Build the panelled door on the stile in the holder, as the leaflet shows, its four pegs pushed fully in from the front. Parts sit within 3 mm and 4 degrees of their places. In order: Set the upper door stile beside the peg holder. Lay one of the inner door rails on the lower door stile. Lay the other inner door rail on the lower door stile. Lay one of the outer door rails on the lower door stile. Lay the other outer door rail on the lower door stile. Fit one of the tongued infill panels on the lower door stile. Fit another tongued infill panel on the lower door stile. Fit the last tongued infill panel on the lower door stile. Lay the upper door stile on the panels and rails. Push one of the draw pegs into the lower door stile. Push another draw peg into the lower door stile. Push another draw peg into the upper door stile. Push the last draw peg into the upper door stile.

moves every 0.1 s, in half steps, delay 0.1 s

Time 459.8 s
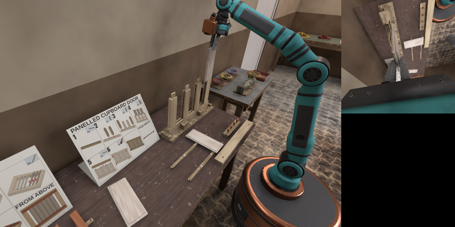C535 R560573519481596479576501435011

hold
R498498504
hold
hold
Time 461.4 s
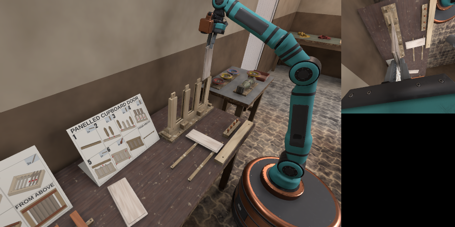C535 R558574522483596479576500435011

R490500510
R490498510
R492500508
R494504506
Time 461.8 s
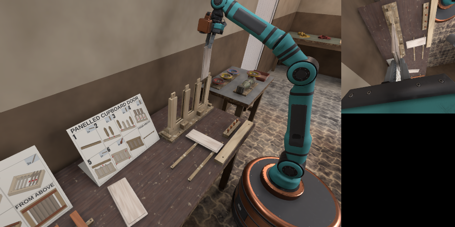C535 R556574523482596478576500435011

R500508504
R502510502
R504512502
R504514502
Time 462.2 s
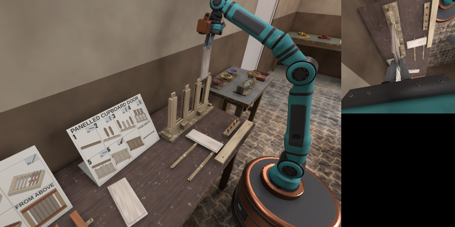C535 R555575524482596478576500435011

R504514502
R504512500
R502510498
R498506494
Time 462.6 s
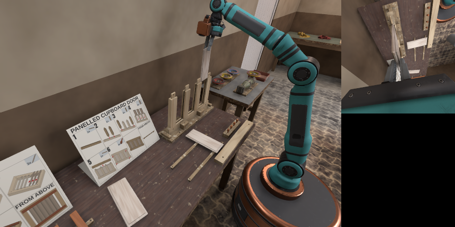C535 R556578524482596478576500435011

R494504490
hold
R498500492
R502502498
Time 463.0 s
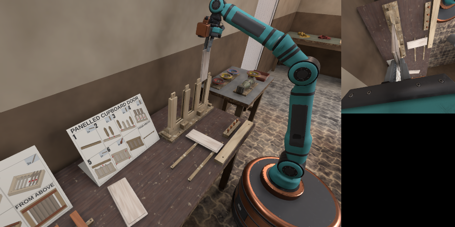C535 R555579523482596478576499435011

R504506502498500502500
R506508504496500502500
R508508506
R510506506496500504500
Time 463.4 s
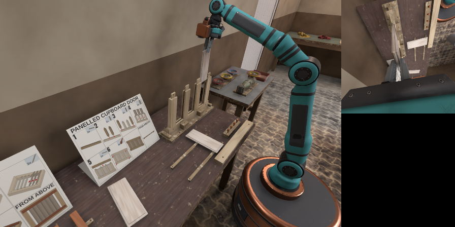C535 R555580524481596477576499435011

R510504506
hold
hold
hold
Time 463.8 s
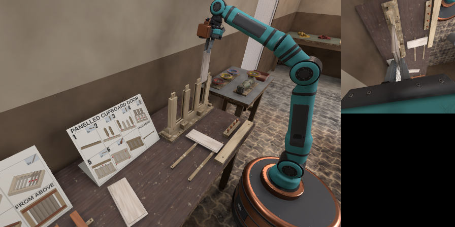C535 R556581525480595476576500435011

R502500500498500500500
R504510502498500502500
R506524504496500502500
R510546506496500504500
R510566508496500504500
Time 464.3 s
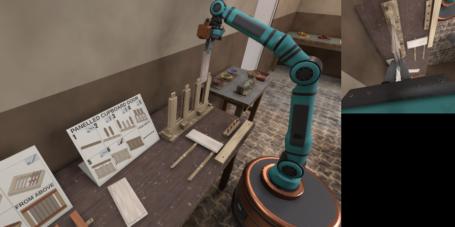C535 R556583525480595475576499435011

R508594506496500504500
R506616504
R504632500
R504638498
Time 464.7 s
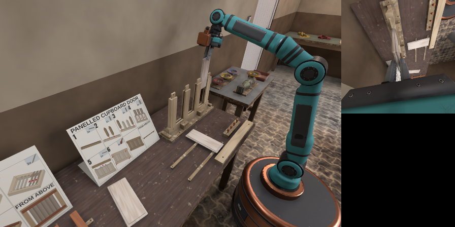C535 R557595526478594473576499435011

R502636498
R504624498
R502604498
R502580498
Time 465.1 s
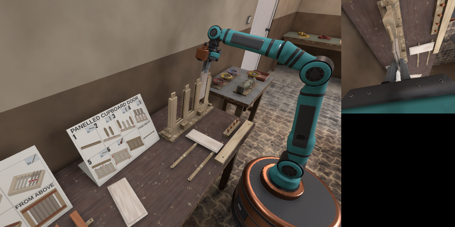C535 R557616526478594473576499435011

R502556498
R502538498
R502522498
R502512498500500500515
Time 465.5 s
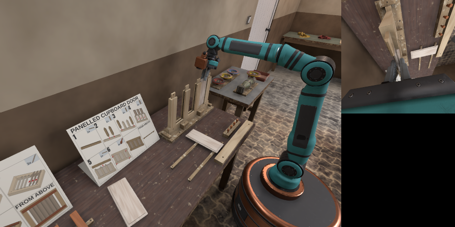C535 R557628526478594473576499435011

hold
hold
R502500500
hold
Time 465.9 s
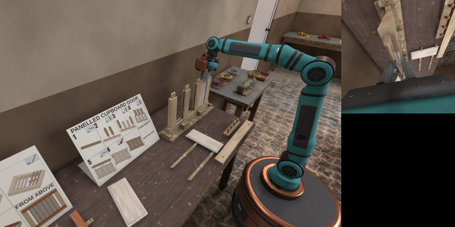C535 R557629526478594473576499435026

hold
hold
R504482502
R508466506
R514440512
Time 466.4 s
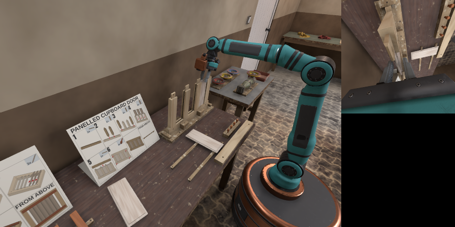C535 R557628526478594473576499435026

R520426514
R526424494504496502500
R530434468508490502540
R535450430524476506540
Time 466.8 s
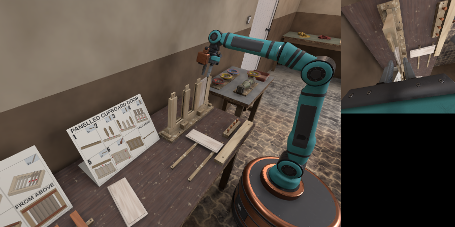C535 R560619528478594473577500436026

R535470400538460510540
R532500372548444513540
R526530354550432511540
R514562348546424507540
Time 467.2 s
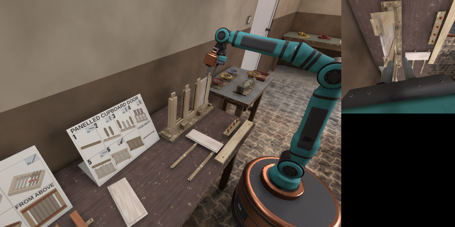C535 R565615513477596486588514454030

R504586350542422501540
R496602356540420496540
R490612360536420494500
R488620366536418494500
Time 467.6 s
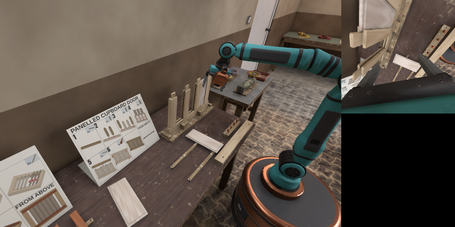C535 R565627491480598500598520496103

R484622370534418492500
R481622380536416494500
R481618388536412494500
R481608402538412496500
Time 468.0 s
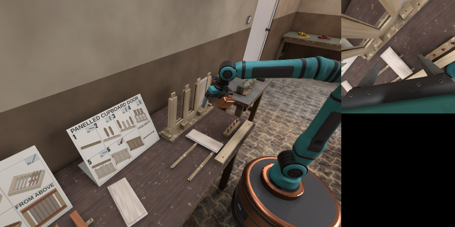C535 R562649470481597512588512547103

R483600412536416498500
R483602418528440498500
R481606418516464500500
R483608428
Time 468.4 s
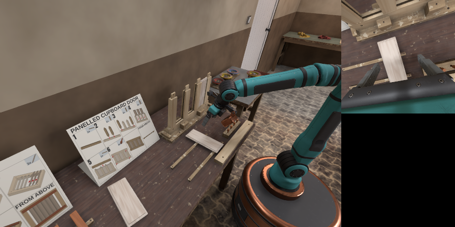C535 R559662458477595520566501575103

R485602442
R490582464
R494560482
R498534494
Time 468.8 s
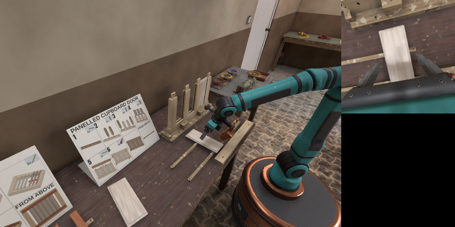C535 R556678450476595521563499577103

hold
R502504500
hold
hold
hold
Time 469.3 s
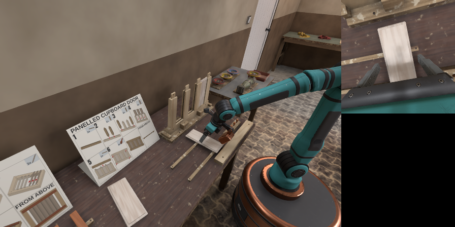C535 R556681449476595520563500577103

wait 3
R502506502
R500518504
R498532506
R496542506
R496540504
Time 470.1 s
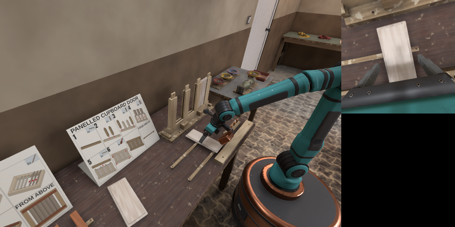C535 R556683450476595520563500577103

R498534504
hold
R500508502
hold
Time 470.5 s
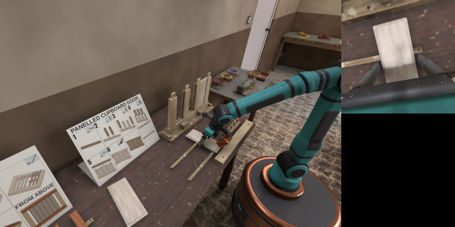C535 R555689450476595520563500577103

hold
R502498500500500500475
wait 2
R502498500
hold
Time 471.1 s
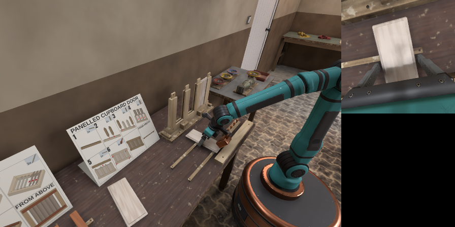C535 R555690450476595520563500577101

hold
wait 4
R502484500
R500468496
R488442476
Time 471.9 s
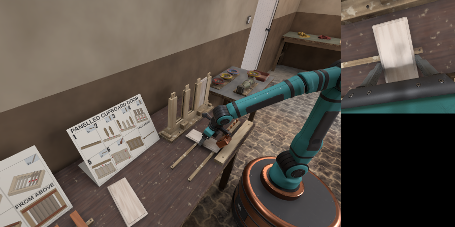C535 R555690450476595520563500577089

R475426450
R455424411
R439436381
R430466361500502502500
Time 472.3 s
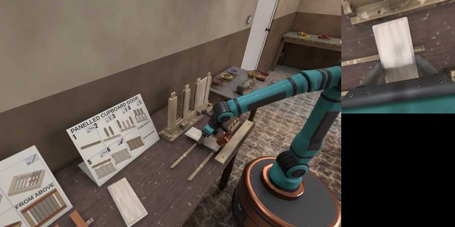C535 R552681445476595520563499577089

R426494355
R432522365
R441540383498502500500
R459552418
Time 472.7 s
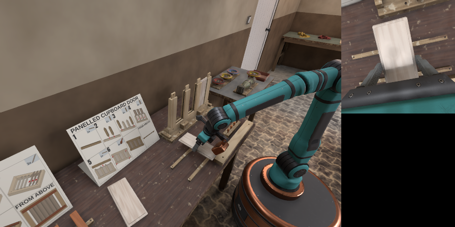C535 R540678422476595521564499577089

R475558448
R488552474
R498542490
R502526496
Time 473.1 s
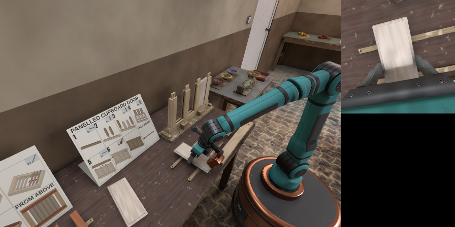C535 R535686414476595521565500576089

R502514498500500502514
hold
hold
hold
